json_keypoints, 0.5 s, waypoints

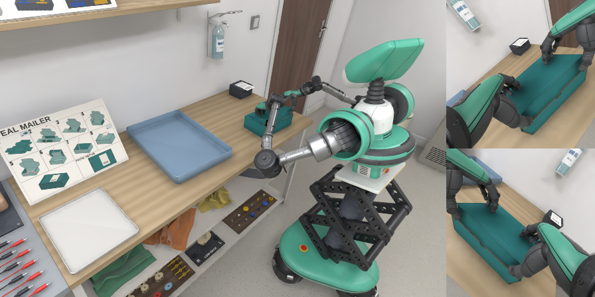R 532 -70 885, 7 21 -98, 95 29 13, 74, tips 15 4 124, 21 93 126, 3 95 124, -13 90 122, -28 89 109. L 530 81 887, 6 -21 -98, -94 30 -12, 71, tips 16 -6 125, 21 -90 126, 4 -95 125, -13 -89 121, -27 -89 109. Base. Camera -244 1136 1643, 57 -55 -61, -66 -75 5
{"right": {"points": [523.3, -95.2, 1002.6, 487.0, -84.1, 879.4, 576.3, -56.7, 891.6], "thumb": [15.3, 4.4, 124.4], "index": [21.1, 92.5, 125.7], "middle": [3.5, 94.8, 124.4], "ring": [-12.5, 89.9, 121.5], "little": [-27.8, 89.1, 109.3]}, "left": {"points": [522.7, 106.3, 1004.0, 486.8, 94.7, 881.3, 572.9, 67.0, 892.6], "thumb": [15.6, -6.5, 124.8], "index": [21.1, -90.0, 125.6], "middle": [4.0, -95.2, 125.4], "ring": [-12.6, -88.5, 121.2], "little": [-27.0, -89.3, 108.9]}, "base": [0.0, 0.0, 0.000]}

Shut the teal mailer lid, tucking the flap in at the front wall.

{"right": {"points": [543.1, -82.7, 994.9, 480.0, -83.9, 883.2, 565.4, -55.3, 871.6], "thumb": [14.4, 6.3, 124.5], "index": [21.0, 90.5, 125.7], "middle": [3.7, 91.2, 124.1], "ring": [-12.5, 87.7, 121.6], "little": [-27.8, 90.3, 109.2]}, "left": {"points": [543.5, 94.4, 996.7, 484.1, 93.7, 885.1, 558.9, 67.8, 874.1], "thumb": [14.7, -5.7, 124.9], "index": [21.1, -87.3, 125.6], "middle": [4.1, -87.3, 125.4], "ring": [-12.5, -89.0, 121.2], "little": [-27.2, -89.5, 108.7]}, "base": [-0.1, 0.0, 0.000]}
